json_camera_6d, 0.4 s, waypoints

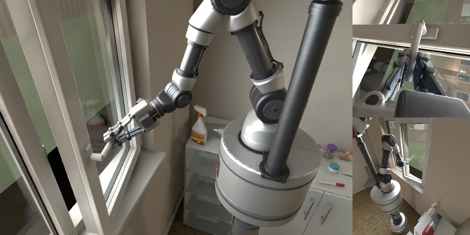R -204 68 773, -82 56 -8, -47 -76 -45, 17. Camera 1905, 0 -83 -55
{"arm": {"position": [-0.204, 0.068, 0.773], "rotation": [0.315, 0.332, -0.889, -0.475, -0.756, -0.451], "gripper": 0.017}}

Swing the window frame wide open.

{"arm": {"position": [-0.123, 0.057, 0.774], "rotation": [0.351, 0.158, -0.923, -0.796, -0.469, -0.383], "gripper": 0.000}}
